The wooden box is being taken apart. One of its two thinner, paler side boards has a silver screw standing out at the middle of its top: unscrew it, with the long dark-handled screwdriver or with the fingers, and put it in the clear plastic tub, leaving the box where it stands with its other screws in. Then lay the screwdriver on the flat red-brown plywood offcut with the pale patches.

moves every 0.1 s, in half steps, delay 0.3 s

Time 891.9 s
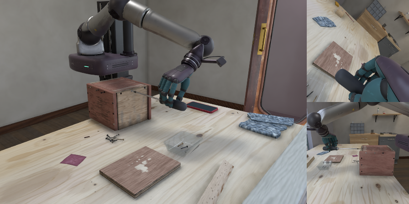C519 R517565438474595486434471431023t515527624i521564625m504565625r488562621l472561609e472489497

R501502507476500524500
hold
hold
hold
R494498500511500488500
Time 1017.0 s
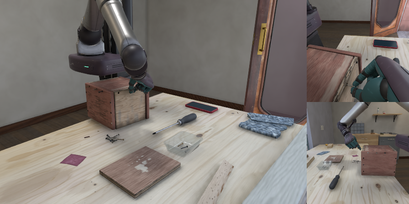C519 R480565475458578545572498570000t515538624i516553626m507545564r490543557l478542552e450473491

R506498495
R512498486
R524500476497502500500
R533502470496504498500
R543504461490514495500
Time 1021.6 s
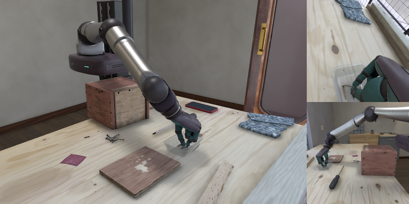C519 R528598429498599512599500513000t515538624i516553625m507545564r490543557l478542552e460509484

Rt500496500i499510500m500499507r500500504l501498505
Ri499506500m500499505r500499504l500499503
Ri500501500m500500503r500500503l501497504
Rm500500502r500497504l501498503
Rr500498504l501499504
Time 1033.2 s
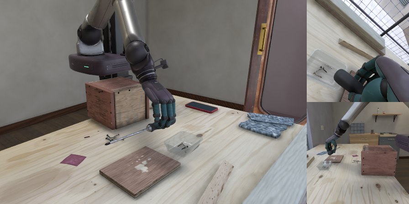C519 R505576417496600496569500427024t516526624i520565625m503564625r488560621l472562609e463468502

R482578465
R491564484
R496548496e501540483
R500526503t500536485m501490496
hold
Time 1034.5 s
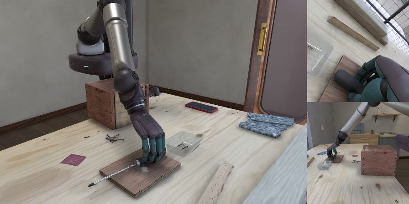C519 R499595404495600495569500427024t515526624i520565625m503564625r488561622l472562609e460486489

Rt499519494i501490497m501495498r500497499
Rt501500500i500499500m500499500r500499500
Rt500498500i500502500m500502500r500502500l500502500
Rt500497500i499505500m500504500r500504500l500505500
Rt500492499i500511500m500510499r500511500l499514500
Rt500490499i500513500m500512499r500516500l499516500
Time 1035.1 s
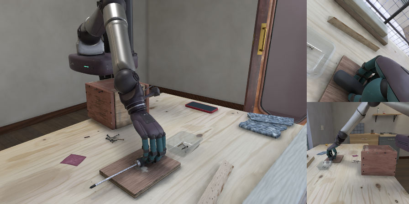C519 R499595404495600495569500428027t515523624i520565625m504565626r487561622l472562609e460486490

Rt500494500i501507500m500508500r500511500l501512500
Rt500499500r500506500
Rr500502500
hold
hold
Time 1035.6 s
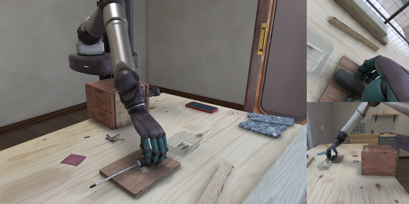C519 R499595404495600495569500428049t515514624i521578625m504577625r487577622l472579609e460486490

hold
R498470504t500490500i500510500m500511500r500511500l500508500
R497440506
R495404510
R491386519i500503500l501502500
R484376530l500502499e500412554
R478378541e497410559
R478388547e493416561
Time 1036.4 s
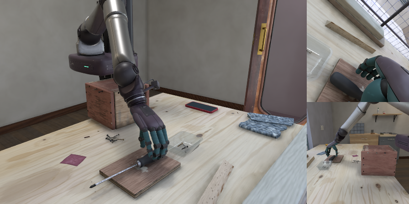C519 R499587405495600495569500427066t515507624i521587625m504588625r487588622l472588609e460481492

R478402544l499503499e490428555
R481420536e491444546
R485438528e494460535
R491462519e498478521
Re501492510
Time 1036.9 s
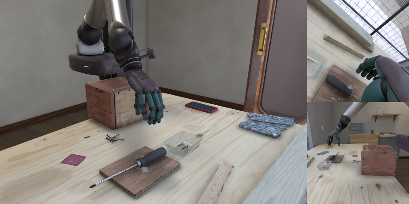C519 R495561413496600495569499427068t515505624i521588625m504588625r487589622l473587610e458459506

hold
hold
hold
hold
hold
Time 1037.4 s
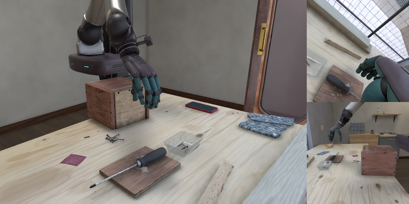C519 R493555416495600495569500428068t515505624i521588625m504588625r487589622l473587610e457456509

hold
hold
hold
hold
hold
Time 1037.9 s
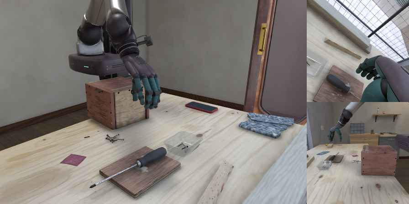C519 R493555416495600495569500428068t515505624i521588625m504588625r487589622l473587610e457456509

hold
hold
hold
hold
hold
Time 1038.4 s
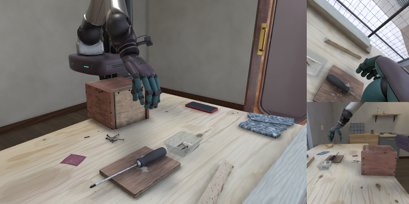C519 R493555416495600495569500428068t515505624i521588625m504588625r487589622l473587610e457456509

done
